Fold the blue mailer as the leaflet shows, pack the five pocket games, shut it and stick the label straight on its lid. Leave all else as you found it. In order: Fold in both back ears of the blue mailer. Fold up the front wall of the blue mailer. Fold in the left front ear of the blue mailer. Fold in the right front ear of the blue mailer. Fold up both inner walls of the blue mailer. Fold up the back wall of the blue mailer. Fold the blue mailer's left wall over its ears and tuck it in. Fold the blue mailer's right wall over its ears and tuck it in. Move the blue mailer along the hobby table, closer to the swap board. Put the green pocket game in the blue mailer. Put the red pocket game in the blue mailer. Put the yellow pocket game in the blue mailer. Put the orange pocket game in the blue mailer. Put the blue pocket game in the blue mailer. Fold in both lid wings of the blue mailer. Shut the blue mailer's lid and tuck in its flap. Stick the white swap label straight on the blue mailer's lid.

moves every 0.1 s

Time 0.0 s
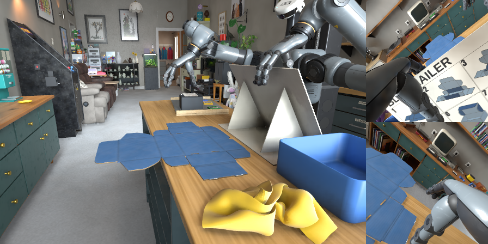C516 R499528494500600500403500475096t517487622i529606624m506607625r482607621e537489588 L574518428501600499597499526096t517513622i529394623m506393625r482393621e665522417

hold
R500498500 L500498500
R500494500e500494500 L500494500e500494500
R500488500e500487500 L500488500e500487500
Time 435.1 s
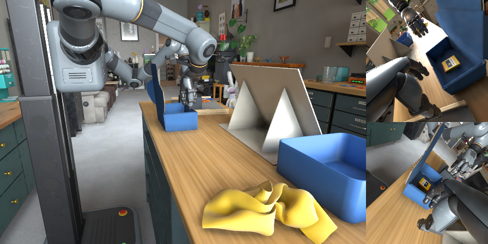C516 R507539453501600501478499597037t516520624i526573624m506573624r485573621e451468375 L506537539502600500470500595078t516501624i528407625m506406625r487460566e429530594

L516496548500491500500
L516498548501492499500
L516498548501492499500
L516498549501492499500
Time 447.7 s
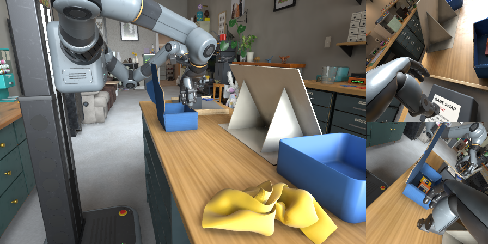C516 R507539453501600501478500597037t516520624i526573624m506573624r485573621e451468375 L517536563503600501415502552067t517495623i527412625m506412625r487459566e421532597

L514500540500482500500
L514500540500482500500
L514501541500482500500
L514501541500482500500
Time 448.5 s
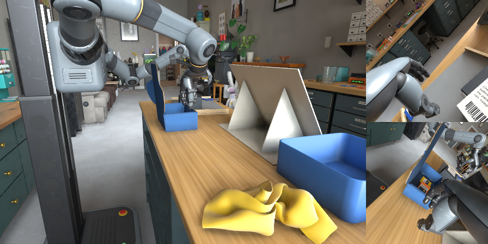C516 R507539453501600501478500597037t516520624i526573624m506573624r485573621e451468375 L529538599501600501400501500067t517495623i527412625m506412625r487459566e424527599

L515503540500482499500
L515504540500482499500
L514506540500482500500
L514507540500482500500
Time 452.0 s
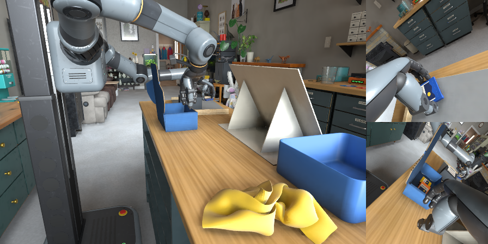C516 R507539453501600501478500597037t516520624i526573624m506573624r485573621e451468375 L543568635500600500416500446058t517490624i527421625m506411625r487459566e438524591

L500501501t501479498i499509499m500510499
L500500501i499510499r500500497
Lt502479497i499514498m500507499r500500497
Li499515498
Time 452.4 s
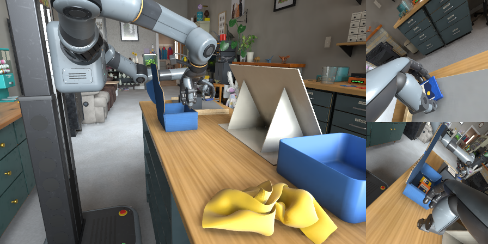C516 R507539453501600501478500597037t516520624i526573624m506573624r485573621e451468375 L543568635500600500416500446051t516486624i527420625m506418624r487459562e438523591

Lr500500497
L500500500
Lr500499497
hold
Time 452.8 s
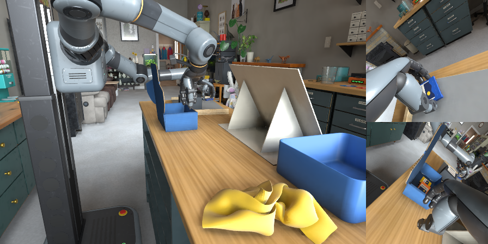C516 R507539453501600501478500597037t516520624i526573624m506573624r485573621e451468375 L543568635501600500416500446051t516486624i527420625m506418624r487459559e438524591

hold
L500498500r500499498
L500496499
L501493498
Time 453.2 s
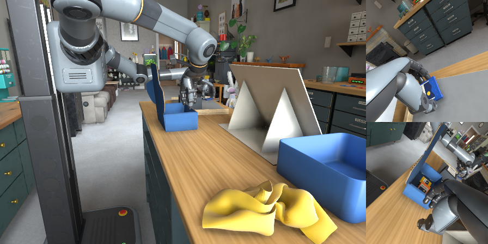C516 R507539453501600501478500597037t516520624i526573624m506573624r485573621e451468375 L543567635501600500416501446051t516486624i527420625m506418624r486458557e438523592

L500490498
L501484497
L500478496
L498467493500503500500
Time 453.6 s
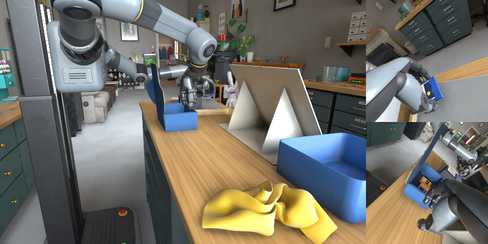C516 R507539453501600501478500597037t516520624i526573624m506573624r485573621e451468375 L543560634501600500416501446051t516486624i527420625m506418624r486457556e438522593

L494459487500507500500
L489463476500512501500
L485472467500516501500
L484480462500518500500e482506509
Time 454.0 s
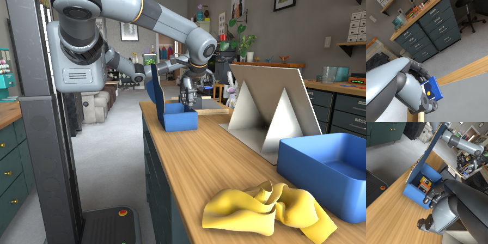C516 R507539453501600501478500597037t516520624i526573624m506573624r485573621e451468375 L539545625501600501408501460051t516486624i527420625m506418624r486457556e433523596

L485485460499518500500t504479496
L484490460499518501500
L484494460499519501500
L484496460500519501500
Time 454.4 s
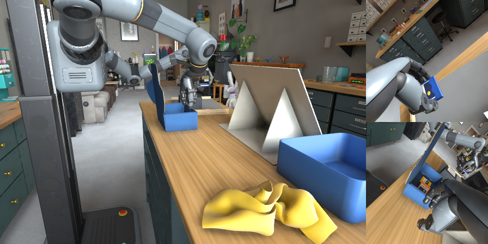C516 R507539453501600501478499597037t516520624i526573624m506573624r485573621e451468375 L532540607501600500401501486051t517486624i527420625m506418624r486457556e426526598

L484496460500519501500
L484496459499519501500
L485497459499519501500
L485498459499519501500
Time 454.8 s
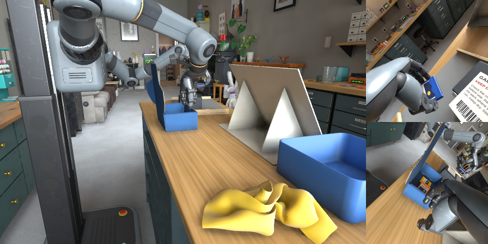C516 R507539453501600501478500597037t516520624i526573624m506573624r485573621e451468375 L525538590500600501401500514051t517486624i527420625m506418624r486457556e422529598

L484498459499519500500
L484498460499518500500
L484499460499518501500
L484501459499519501500
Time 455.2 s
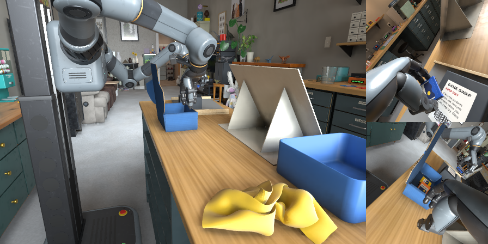C516 R507539453501600501478500597037t516520624i526573624m506573624r485573621e451468375 L518537572501600500409501541051t517486624i527420625m506418624r486457556e420531598

L485503458500519501500
L485503459500519500500t502480497
L484503460499519500500
L484504460499518501500
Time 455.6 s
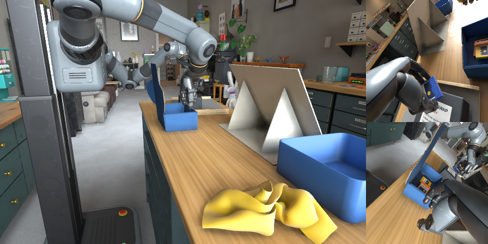C516 R507539453501600501478500597037t516520624i526573624m506573624r485573621e451468375 L512538554501600500424500565051t517486624i527420625m506418624r486457556e421533596

L484505460500518501500
L485504460500518500500
L485505460499518500500
L484506460499518501500
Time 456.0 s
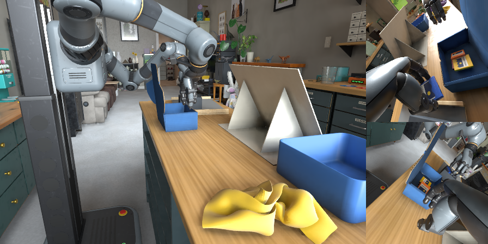C516 R507539453501600501478500597037t516520624i526573624m506573624r485573621e451468375 L505540537500600500445500583051t517486624i527420625m506418624r486457556e424535592

L484507460500518501500
L484509460500518500500
L485513461500518500500
L485517461499518500500
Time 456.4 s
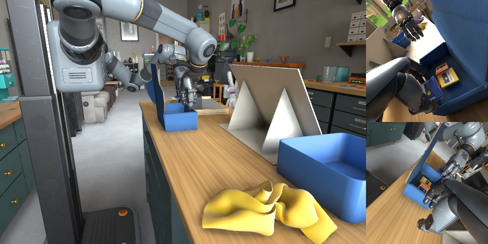C516 R507539453501600501478500597037t516520624i526573624m506573624r485573621e451468375 L498545519500600500470500595051t517486624i527420625m506418624r486457556e429536588

L485522463499517500500
L488533471500513500500
L492539480500509500500
L496531490
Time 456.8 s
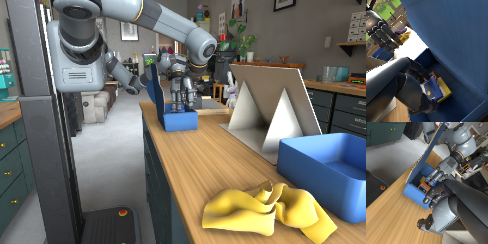C516 R507539452501600501478500597037t516520624i526573624m506573624r485573621e451468375 L493558506499600500490500599051t517486624i527420625m506418624r486457556e429540583

L499517498
L500507501
Lt501479497
L500500500
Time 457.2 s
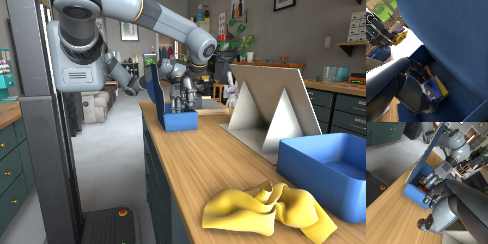C516 R507539453501600501478500597037t516520624i526573624m506573624r485573621e451468375 L492562505500600500491500600051t517486624i527420625m506418624r486457556e428541582

hold
hold
L500501500
L500503500
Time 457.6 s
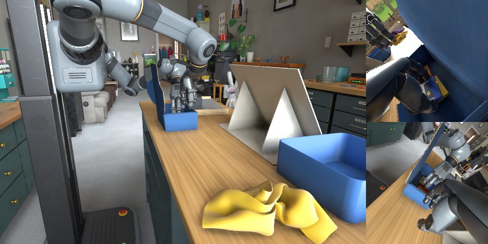C516 R507539453501600501478500597037t516520624i526573624m506573624r485573621e451468375 L492563505500600500490500600051t516486624i527420625m506418624r486457556e428541582

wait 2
Lt502484498i499511499m500504500
Lt501495500i500504500m500501500
Lt500501500i500499500m500499500
Lt500501500i500499500m500499500
Lt500501500i500498500m500498500
Lt500502500i500498500m500498500
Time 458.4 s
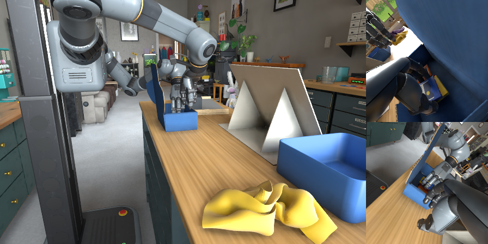C516 R507539453501600501478500597037t516520624i526573624m506573624r485573621e451468375 L492563505500600500490500600055t516489624i527418625m506417624r486457556e428541582

Lt500506500i501494500m500494500r500501502
Lt501508500i501493500m500494500r500501505
Lt501506500m500497500r500501505
Lt501502500i500498500m500499500r500501505
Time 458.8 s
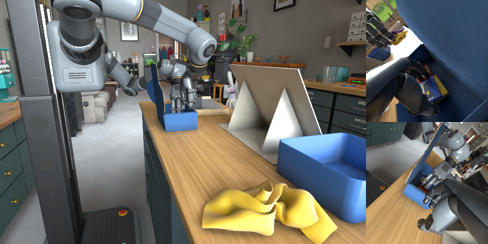C516 R507539453501600501478500597037t516520624i526573624m506573624r485573621e451468375 L492563505500600500490500600068t516496624i527411625m506411624r487459560e427541582

Lr500501505
Lr500501505
hold
hold
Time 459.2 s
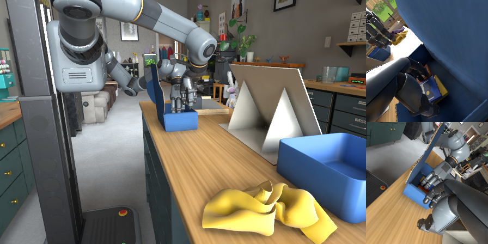C516 R507539453501600501478500597037t516520624i526573624m506573624r485573621e451468375 L492563505500600500490500600068t517496624i527411625m506411624r487460566e427541582

R500499500 L500499500
R500495500e500495500 L500496500e500498498
R500490500e500490500 L500491500e499493498
R500486500e501486500 L499486500e500486499
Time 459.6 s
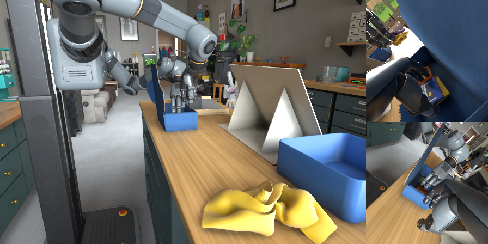C516 R507536453501600501478500597037t516520624i526573624m506573624r485573621e451465375 L493560505500600500490500600068t517496624i527411625m506411624r487460567e427540582

R499483500e501482500 L499482501e500482500
R500478500e500479500 L500478500e501480500
R500474500e499478500 L500474500e502479500
R500477500e500479500 L500476500e502479500
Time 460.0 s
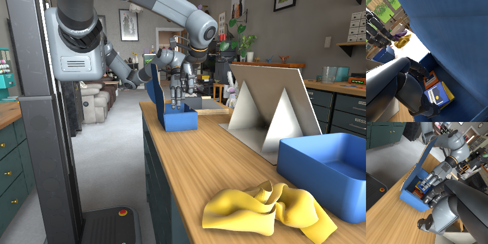C516 R507526453501600501478500597037t516520624i526573624m506573624r485573621e450457375 L492550505500600500490500600068t517496624i527411625m506411624r487460567e428531582

R500479500e500480500 L500478500e501479500
R500479500e500480500 L500480500e500479500
R500479500e500480500 L500479500e500479500
R500481501e501480500 L500481500e500480500
